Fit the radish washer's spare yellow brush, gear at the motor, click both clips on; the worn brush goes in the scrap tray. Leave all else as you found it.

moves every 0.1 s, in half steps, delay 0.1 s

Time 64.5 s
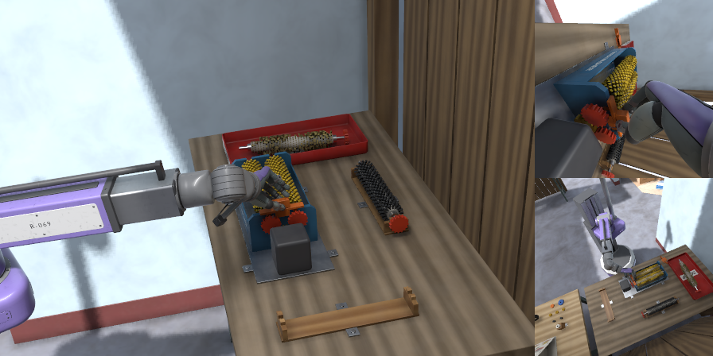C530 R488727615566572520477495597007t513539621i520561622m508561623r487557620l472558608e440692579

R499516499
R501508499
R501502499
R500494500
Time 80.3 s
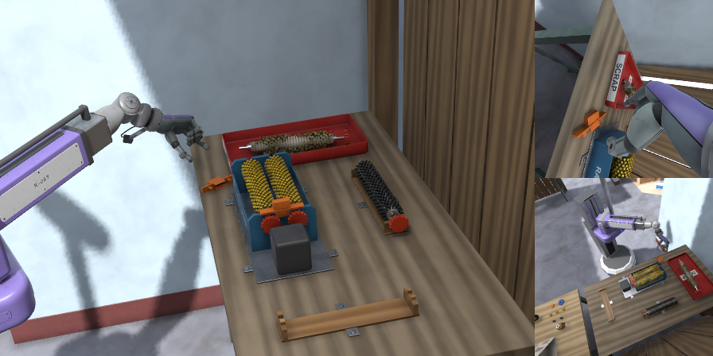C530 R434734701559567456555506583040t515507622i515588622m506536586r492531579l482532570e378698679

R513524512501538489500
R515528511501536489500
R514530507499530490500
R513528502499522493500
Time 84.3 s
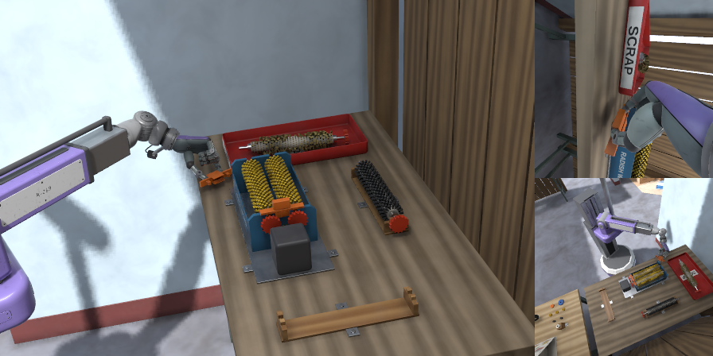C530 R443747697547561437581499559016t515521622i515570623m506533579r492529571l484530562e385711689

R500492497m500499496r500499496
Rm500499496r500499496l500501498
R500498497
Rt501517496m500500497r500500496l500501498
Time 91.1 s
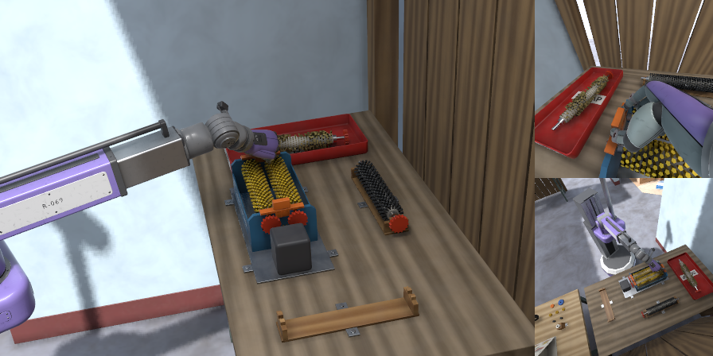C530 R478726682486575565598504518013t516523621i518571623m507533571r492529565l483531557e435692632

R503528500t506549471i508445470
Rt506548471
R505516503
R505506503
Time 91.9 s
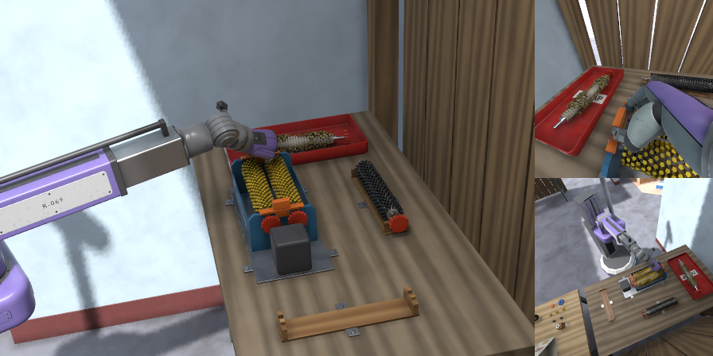C530 R477726682485576564598504519013t514525621i516572622m507533570r492529565l483531557e435692632

hold
R506496498t507540480i507455482
Rt502515496i502484497r500500499l500500501
Rt500499500i500501500r500501500l501500500
Rr499500500l501500500
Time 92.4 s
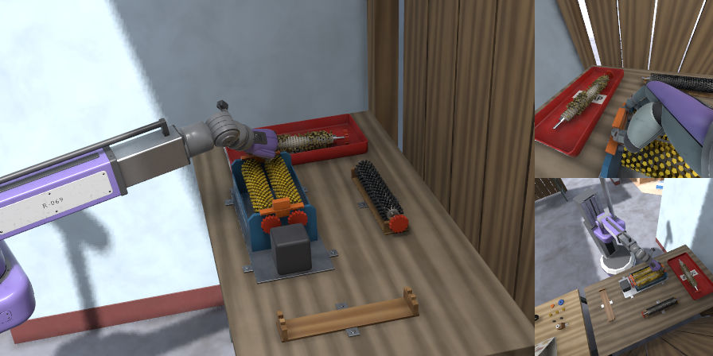C530 R478726682485576564598504518016t514521622i516572622m507533570r492529565l483531557e436692632

Rt500501499i500502500r500500499l501500500
Ri500502500r500500499l500500501
Rt501501499i500504500l500500501
Rt501499499i500505500m500500504r500500503l500500502
R499488493t501494500i500509501m500501508r499501507l499501505
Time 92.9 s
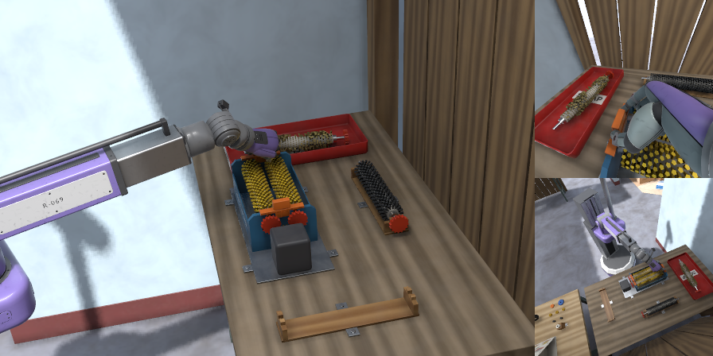C530 R478726682485576564598504518020t514519621i516575622m507533570r493529565l483531557e436691632

R497476487t501490500i500511500m499502511r499501506l500500505
R493460480t501488501i500513499m499502510r499502508l500500509
R489448475t500490501i500511498m499502508r500501507l500501509
R473434473t500495501i500507499m500502505r500500505
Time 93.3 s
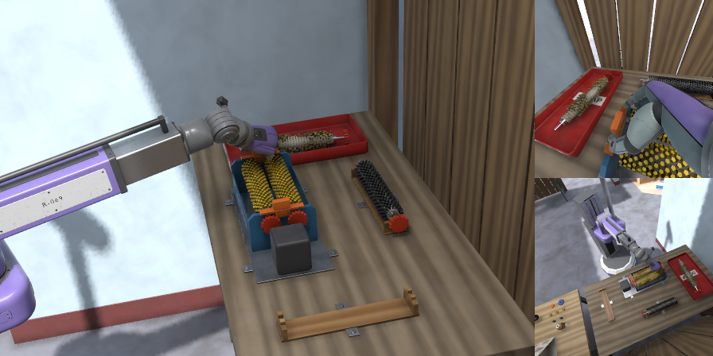C530 R478721680485576564598504518036t515510621i515587623m506534581r492530572l483531563e435688631

R451424471i500502499r500501502
R435418472i500499500m500501502l500501502
R432420475
R443434478i500498501
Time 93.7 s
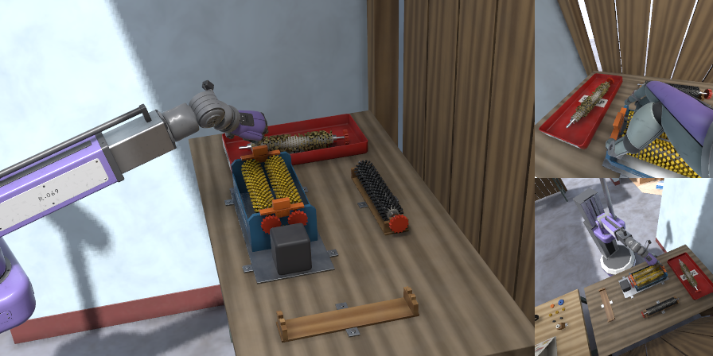C530 R468705674485576564598504518045t515505622i515593621m506536586r492532578l482532570e424673625

R457452485i500497501l500500501
R476474491
hold
R499498499
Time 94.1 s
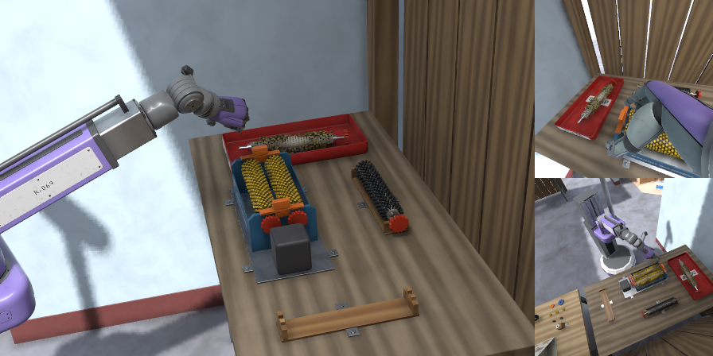C530 R461697672485576564598504518044t515505622i516590622m506536587r492532578l482532570e419668623

hold
hold
hold
R499498499
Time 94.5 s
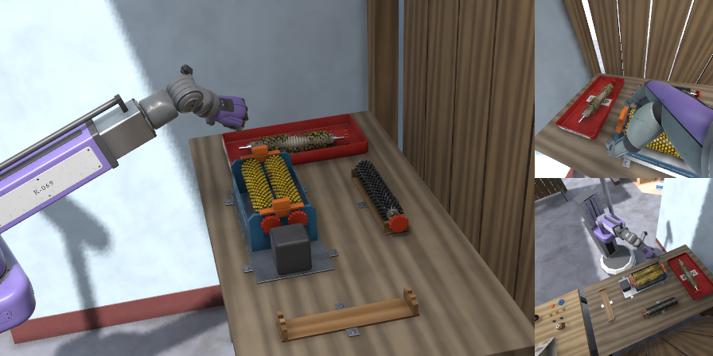C530 R461697672485576564598504518043t515505622i516590622m506536587r492532578l482532570e419668623

hold
hold
hold
hold
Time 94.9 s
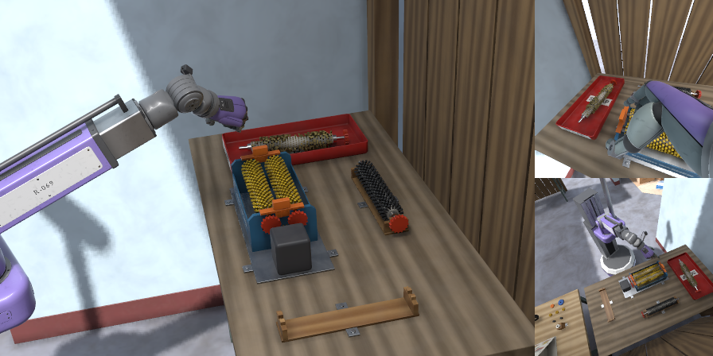C530 R460697672485576564598504518043t515505622i516590622m506536587r492532578l482532570e419668623

done
